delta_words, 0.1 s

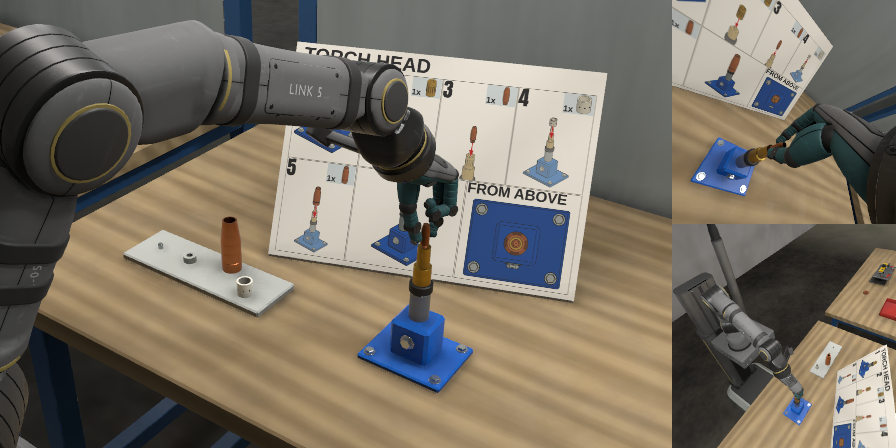R 106 485 807, 1 100 0, 76 -1 65, 3, tips 15 29 105, 13 51 106, 5 37 61. Base. Camera 660, 1 51 86, 100 -2 0

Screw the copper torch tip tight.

R right 0 open 3t494499500i504501500m500500500 B500500500
